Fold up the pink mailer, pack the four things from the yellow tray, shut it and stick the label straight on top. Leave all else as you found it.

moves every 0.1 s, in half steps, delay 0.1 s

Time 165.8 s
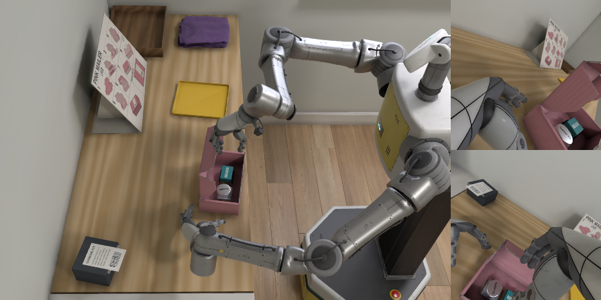C549 R510809516513599499402513512046t514520634i525582635m507582635r489582631e552770600 L494860488547541578588484455103t509508634i525389635m506389635r488389632e578818427

R409528492497500490500
R423550500498500492500
R456540505500500496500
R487514506
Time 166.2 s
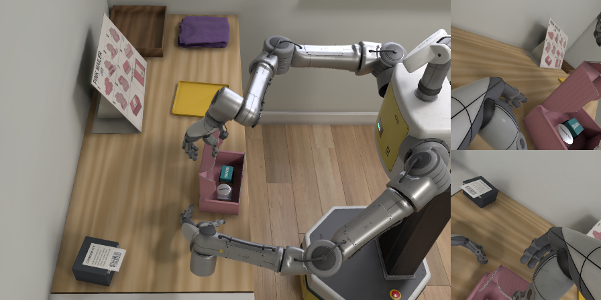C549 R490814513522597498403523512046t514520634i525582635m507582635r489582631e552772588 L494860488547541578588484455103t509508634i525389635m506389635r488389632e578818427

hold
hold
hold
hold
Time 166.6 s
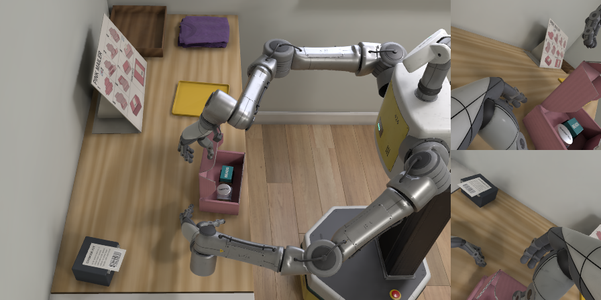C549 R488816514523597498403523512046t514520634i525582635m507582635r489582631e552773587 L494860488547541578588484455103t509508634i525389635m506389635r488389632e578818427

hold
R502500503
R502500503
hold
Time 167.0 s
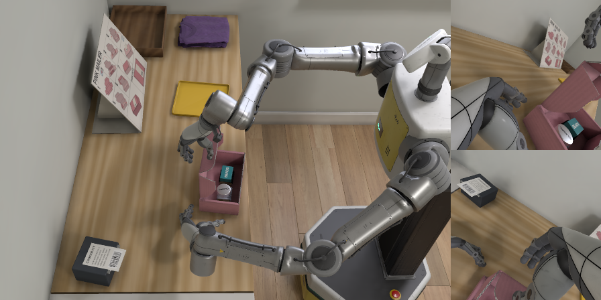C549 R488816514522597498403522512046t514520634i525582635m507582635r489582631e551773587 L494860488547541578588484455103t509508634i525389635m506389635r488389632e578818427

hold
R511510498t500501500i499498500m500499500r500499500 L510502531
R520520497t500506500i499496500m500498500 L516508561
R531522497t500501500i500499500m500499500 L521508565
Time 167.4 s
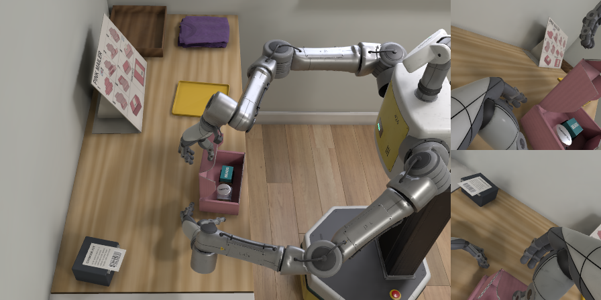C549 R489818513522597498403522512045t514520634i525581635m507582635r489582631e551774587 L495861493547541578588484455103t509508634i525389635m506389635r488389632e578819427

R538518498498500501500i500501500 L524504551500498500500
R543518497499500505500t499497500e499514522 L524500532
R543518497499500514500e499510526 L521498515
R543516497498498520500t500498501e499518529 L515498505
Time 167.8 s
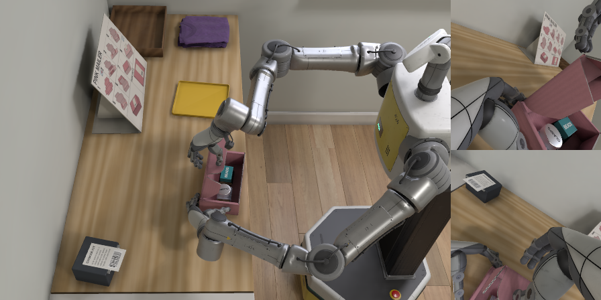C549 R497822512518598497402519512043t514521634i525581635m507581635r489582631e551777592 L499862502547541578588484456103t509508634i525390635m506389635r488389632e581822426

R543518497497498523500t500498501e499524526
R541522498497498525500t500498501 Le493496507
R538524498498498527500
R537526499497498530500
